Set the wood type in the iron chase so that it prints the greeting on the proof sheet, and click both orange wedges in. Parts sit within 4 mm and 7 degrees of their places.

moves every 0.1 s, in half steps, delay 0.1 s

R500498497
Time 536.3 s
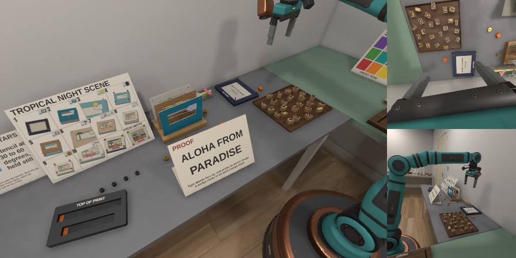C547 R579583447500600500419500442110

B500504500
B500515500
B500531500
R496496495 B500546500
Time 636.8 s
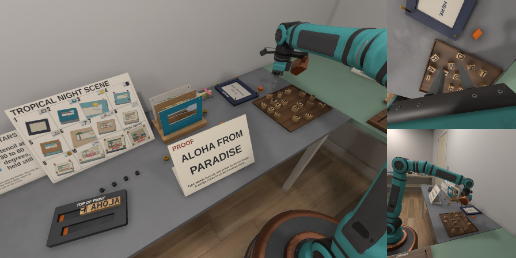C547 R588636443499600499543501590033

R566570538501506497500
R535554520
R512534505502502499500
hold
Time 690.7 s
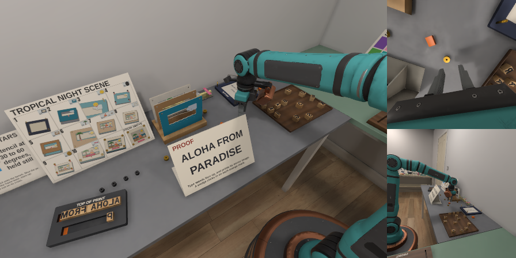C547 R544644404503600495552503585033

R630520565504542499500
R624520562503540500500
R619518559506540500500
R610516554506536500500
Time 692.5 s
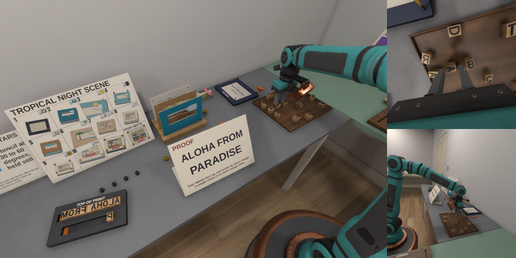C547 R591652428500600500589500546033

hold
R498510499
R498522499500498500500
R498528499
R499522497
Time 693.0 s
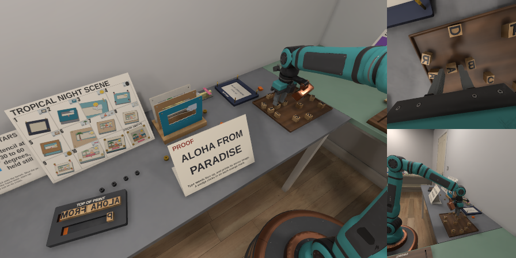C547 R591653428500600500589500546033

R499512497
hold
hold
R499496497500500500467
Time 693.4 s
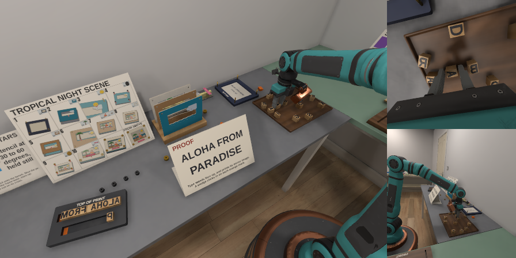C547 R591657428500600500588500547033

hold
hold
hold
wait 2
R498482495500494500500
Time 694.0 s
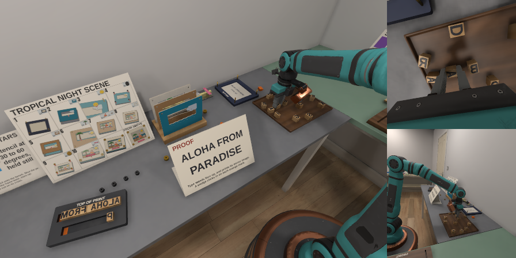C547 R591657428500600499588500547024

R494466490502488501500
R480452482502480501500
R464448475502474501500
R441452466502468501500
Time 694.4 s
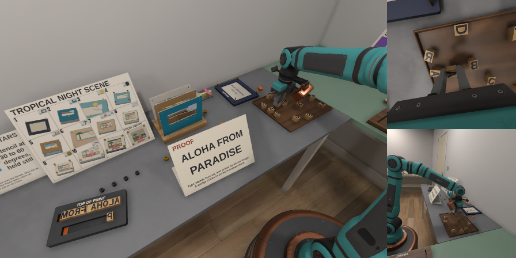C547 R589651426500600500584500554024

R423458460502464501500
R404466451502460501500
R389472446502458501500
R377476441503454503500
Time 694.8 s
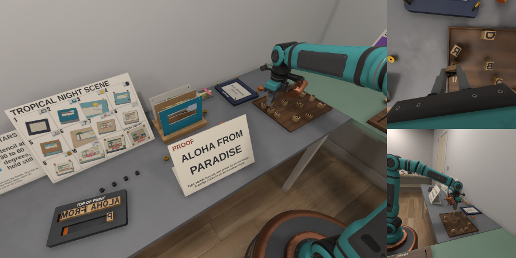C547 R575645420500600501570500571024

R368482437503452503500
R364486433501452504500
R360488431499452503500
R356488429499454503500
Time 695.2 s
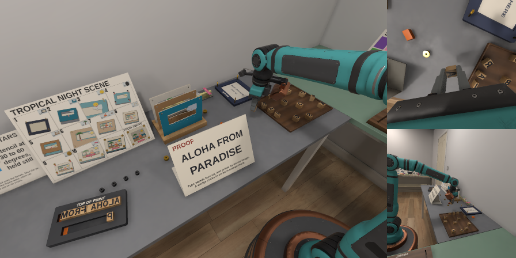C547 R552642409498600502547499588024

R355490429499454503500
R356490427499456503500
R357490425499458503500
R357488423497462503500
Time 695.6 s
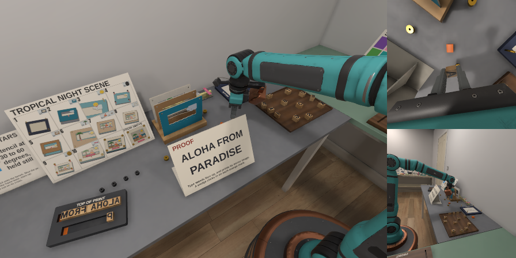C547 R526640396498600501520500598024

R358488423496466503500
R359488421496470501500
R360488422496474500500
R362486418494478498500
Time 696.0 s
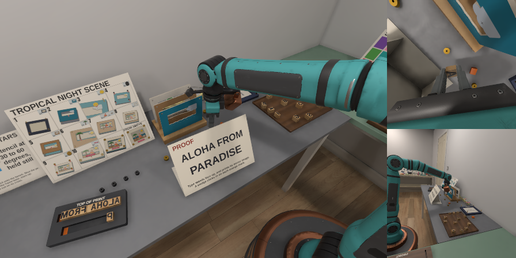C547 R501638383498600499500501600024

R365484418494482498500
R366486415494486498500
R369486413494488498500
R368486412492492497500
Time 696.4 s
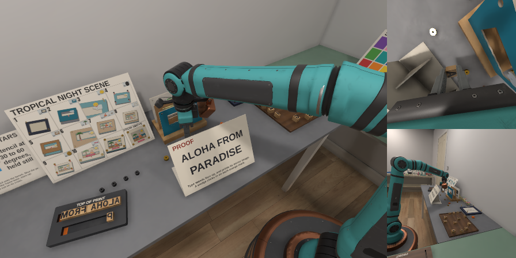C547 R477636368500600496489504599024

R372486410492494497500
R374490407492496497500
R377494405492496497500
R382500402492498497500
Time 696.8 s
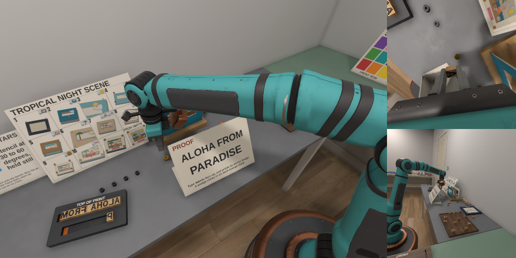C547 R454634352503600492484508598024

R385504399492498497500
R393512394494498499500
R397518392494498501500
R404526393494498501500
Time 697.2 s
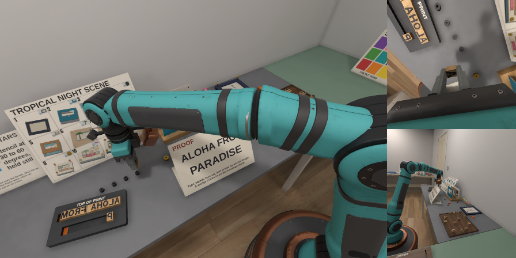C547 R434635334505599489483512598024

R410530395494496501500
R418536399493496503500
R430538402493494503500
R445540411495494503500
